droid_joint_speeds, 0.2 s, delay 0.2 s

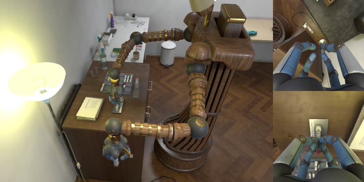R joints -4 87 -100 77 91 -79 123, 624 233 906, -2 1 -100, 74 -67 -3, 11, tips 0 -15 177, 16 1 177, 1 16 177, -15 -1 177. L joints 93 84 -82 87 83 -98 -87, 502 780 1018, 0 0 -100, -17 99 0, 33, tips 0 26 179, 26 0 179, 0 -26 178, -27 0 179. Torso joints 320. Base. Camera 311 1361 2062, 10 -74 -67, -99 -14 0

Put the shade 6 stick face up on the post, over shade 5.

[0.00, -0.02, -0.01, 0.00, -0.02, 0.01, 0.01, 0.96, 0.000, -0.019, 0.002, 0.019, 0.000, 0.005, 0.002, 0.021, 0.009, -0.017, -0.004, 0.001, 0.00, 0.00, 0.00, 0.00, 0.00, 0.00, 0.00, 0.83, 0.000, 0.000, 0.000, 0.000, 0.000, 0.000, 0.000, 0.000, 0.000, 0.000, 0.000, 0.000, 0.000, 0.000, 0.000, 0.00]
